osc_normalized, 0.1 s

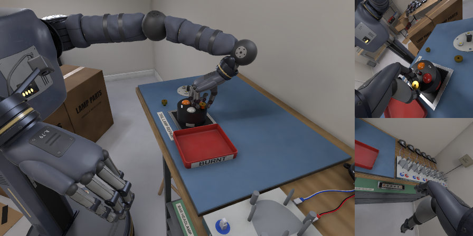R 430 -262 208, 0 0 -100, 100 0 0, 96, tips 15 -12 123, 21 106 124, 4 106 125, -13 107 122, -28 104 102. L 577 196 105, 0 0 -100, 100 3 0, 19, tips 15 -28 125, 24 -63 126, 6 -62 126, -10 -40 66, -22 -39 59. Base. Camera 595 -430 497, -14 79 -59, 98 18 1

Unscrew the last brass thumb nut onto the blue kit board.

[0.000, 0.000, 0.000, 0.000, 0.000, 0.000, -1.00, 0.000, 0.000, 0.000, 0.000, 0.000, 0.000, 0.000, 0.000, 0.000, 0.000, 0.000, 0.000, 0.000, 0.000, 0.000, 0.000, 0.000, 0.000, 0.001, 0.000, 0.121, 0.95, 0.003, -0.029, -0.010, -0.003, 0.014, -0.003, 0.000, 0.010, -0.005, 0.000, 0.000, -0.013, 0.002, -0.005, -0.008, 0.000, 0.000, 0.000]
